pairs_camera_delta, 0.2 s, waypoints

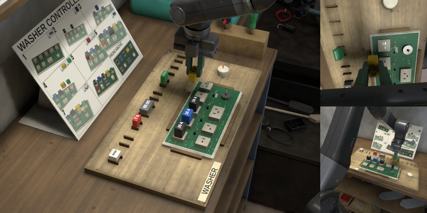R 95 -99 1341, -1 75 66, 93 25 -28, 19. Base. Camera 918, 0 -75 -66

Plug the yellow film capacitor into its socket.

position x=+15 y=+26 z=-16 rotation rx=-0.2 ry=+0.1 rz=-0.1 grip=-19 | base forward=+0 left=+0 turn_left=+0.0
